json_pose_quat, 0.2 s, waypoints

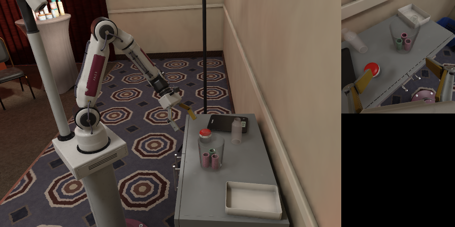R 401 -280 150, 10 -68 -73, -96 -26 11, 144. Camera -323 -1136 853, 52 70 -49, 78 -62 -7
{"arm": {"position": [0.401, -0.280, 0.150], "rotation": [0.263, 0.750, -0.548, 0.259], "gripper": 0.144}}

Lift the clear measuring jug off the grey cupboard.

{"arm": {"position": [0.393, -0.338, 0.156], "rotation": [0.294, 0.655, -0.631, 0.294]}}
